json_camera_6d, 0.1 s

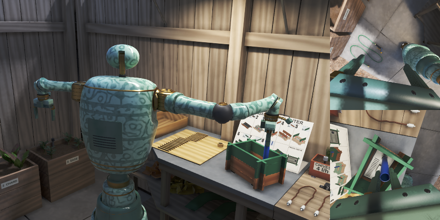R 516 165 1542, -4 96 28, -31 26 -91, 24. L -754 48 1925, -3 96 29, 96 10 -25, 110. Base. Camera 813, 3 -96 -29
{"right": {"position": [0.516, 0.165, 1.542], "rotation": [0.949, 0.122, -0.292, -0.314, 0.257, -0.914], "gripper": 0.024}, "left": {"position": [-0.754, 0.048, 1.925], "rotation": [0.272, -0.270, 0.924, 0.962, 0.105, -0.253], "gripper": 0.110}, "base": [0.000, 0.000, 0.000]}

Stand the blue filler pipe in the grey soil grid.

{"right": {"position": [0.515, 0.173, 1.546], "rotation": [0.949, 0.122, -0.292, -0.314, 0.257, -0.914], "gripper": 0.018}, "left": {"position": [-0.754, 0.048, 1.925], "rotation": [0.272, -0.270, 0.924, 0.962, 0.104, -0.253], "gripper": 0.110}, "base": [0.000, 0.000, 0.000]}
